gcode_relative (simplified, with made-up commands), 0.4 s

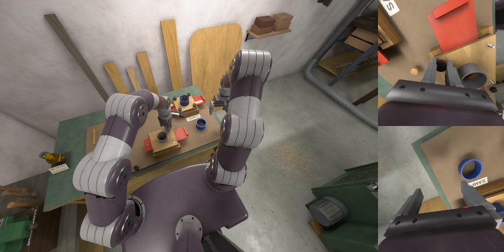R 404 -390 998, 1 0 -100, 23 97 0, 94. L 446 -68 938, 0 0 -100, -83 56 0, 25. Base. Camera 7 -28 1615, 50 -20 -84, -37 -93 0

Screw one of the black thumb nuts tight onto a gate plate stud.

T2 G91 G1 X0.0 Y0.0 Z0.0 A0.0 B0.0 C0.0 S44.6
